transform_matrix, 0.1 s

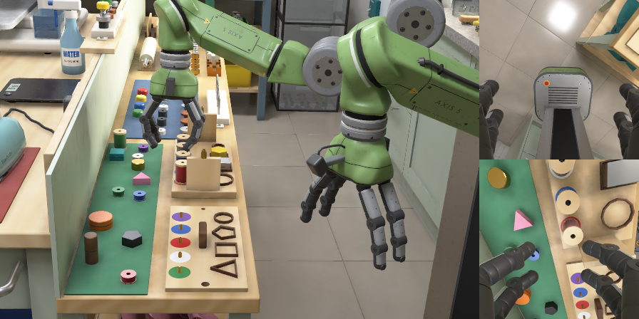R 367 -485 114, 8 7 -99, -75 66 -2, 51, tips 18 -33 146, 18 33 146, -18 33 147, -18 -33 147. L 386 38 162, 0 0 -100, 0 -100 0, 126, tips 18 74 147, 18 -74 147, -18 -74 147, -18 74 147. Base. Camera 1023 625 636, -55 -74 -40, -81 58 4
right matrix: -0.653 -0.753 0.081 0.367 -0.750 0.658 0.070 -0.485 -0.106 -0.015 -0.994 0.114; gripper: 0.051; thumb: 0.018 -0.033 0.146; index: 0.018 0.033 0.146; middle: -0.018 0.033 0.147; ring: -0.018 -0.033 0.147
left matrix: 1.000 0.000 -0.001 0.386 0.000 -1.000 0.001 0.038 -0.001 -0.001 -1.000 0.162; gripper: 0.126; thumb: 0.018 0.074 0.147; index: 0.018 -0.074 0.147; middle: -0.018 -0.074 0.147; ring: -0.018 0.074 0.147
base: 0.000 0.000 0.000

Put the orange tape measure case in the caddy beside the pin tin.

right matrix: -0.800 -0.592 0.093 0.408 -0.590 0.806 0.052 -0.470 -0.106 -0.013 -0.994 0.111; index: 0.018 0.034 0.146; middle: -0.018 0.034 0.147
left matrix: 1.000 0.000 -0.002 0.387 0.000 -1.000 0.001 0.038 -0.002 -0.001 -1.000 0.162
